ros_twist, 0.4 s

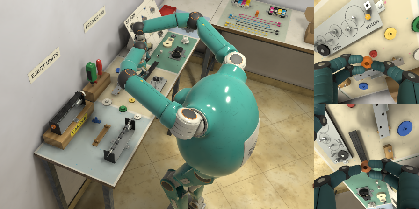R 564 -211 991, 1 -16 -99, 100 -8 3, 13, tips 0 -18 131, 12 11 130, -12 12 130. L 502 -89 953, 8 -6 -99, 35 94 -3, 12, tips 0 17 130, 12 -14 131, -12 -10 131. Base. Camera -297 1005 2149, 36 -60 -72, -83 -56 5

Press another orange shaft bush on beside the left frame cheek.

right_twist: {linear: {x: 0.000, y: 0.000, z: 0.000}, angular: {x: 0.00, y: 0.00, z: 0.00}}
right_gripper: {position: 0.000}
right_thumb: {thumb_x: 0.000, thumb_y: 0.000, thumb_z: 0.000}
right_index: {index_x: 0.000, index_y: 0.000, index_z: 0.000}
right_middle: {middle_x: 0.000, middle_y: 0.000, middle_z: 0.000}
left_twist: {linear: {x: 0.000, y: 0.000, z: 0.000}, angular: {x: 0.00, y: 0.00, z: 0.00}}
left_gripper: {position: 0.000}
left_thumb: {thumb_x: 0.000, thumb_y: 0.000, thumb_z: 0.000}
left_index: {index_x: 0.000, index_y: 0.000, index_z: 0.000}
left_middle: {middle_x: 0.000, middle_y: 0.000, middle_z: 0.000}
cmd_vel: {linear: {x: -0.042, y: 0.156}, angular: {z: 0.231}}
